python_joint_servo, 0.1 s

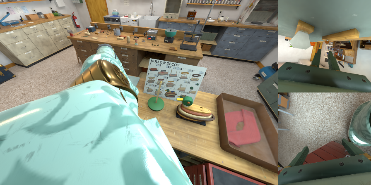R joints -39 0 8 104 19 -101 36, 16 -340 735, -37 -26 -89, 9 94 -31, 110. L joints 33 82 -100 99 117 -105 46, -17 516 910, -90 11 -43, -13 -99 2, 24. Torso joints 448. Base. Head 69 48. Camera 61 74 1483, 24 62 -75, 93 -36 0
right.servo_j([-0.676, -0.001, 0.143, 1.822, 0.326, -1.757, 0.637])
right.gripper.move(0.110)
left.servo_j([0.582, 1.439, -1.738, 1.731, 2.041, -1.835, 0.805])
left.gripper.move(0.024)
torso.move(0.448)
base.move(0.000, 0.000, 0.000)
head.move(1.207, 0.845)

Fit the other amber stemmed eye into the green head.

left.servo_j([0.579, 1.421, -1.738, 1.710, 2.040, -1.830, 0.800])
